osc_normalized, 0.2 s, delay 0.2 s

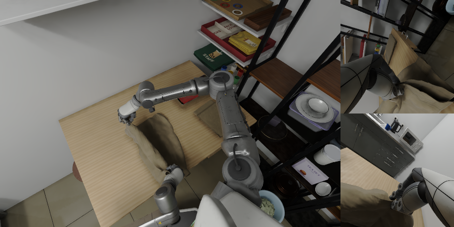R 672 -239 245, 11 8 -99, 42 90 12, 0, tips 16 37 135, 27 49 134, 7 55 136, -11 51 132. L 335 -192 141, 55 -15 -82, 25 97 -1, 0, tips 17 -39 135, 19 -55 135, 8 -52 136, -12 -51 132. Base. Camera 184 27 1087, 34 -45 -83, -79 -62 2

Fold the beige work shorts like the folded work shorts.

[-0.006, -0.006, -0.023, 0.000, 0.000, 0.000, 1.00, 0.000, 0.000, 0.000, 0.000, 0.000, 0.000, 0.000, 0.000, 0.000, 0.000, 0.000, 0.000, 0.000, 0.000, 0.000, 0.000, 0.000, 0.000, 1.00, 0.000, 0.000, 0.000, 0.000, 0.000, 0.000, 0.000, 0.000, 0.000, 0.000, 0.000, 0.000, 0.000, 0.000, 0.000]
